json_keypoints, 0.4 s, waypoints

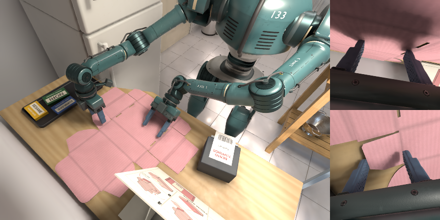R 561 -374 32, 1 9 -100, 14 99 9, 61. L 473 -161 18, 75 -12 -65, 16 99 0, 70. Base. Camera 809 75 647, -55 -31 -78, -55 84 6
{"right": {"points": [559.4, -385.5, 151.6, 554.9, -414.3, 28.4, 566.1, -334.4, 35.9]}, "left": {"points": [382.3, -147.1, 95.6, 479.5, -117.0, 17.8, 465.6, -205.9, 18.0]}, "base": [0.0, 0.0, 0.000]}

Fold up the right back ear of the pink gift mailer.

{"right": {"points": [563.5, -379.2, 180.1, 560.4, -394.3, 54.6, 570.9, -316.7, 70.5]}, "left": {"points": [384.7, -144.7, 82.2, 478.1, -114.3, -0.1, 464.4, -203.3, 0.7]}}
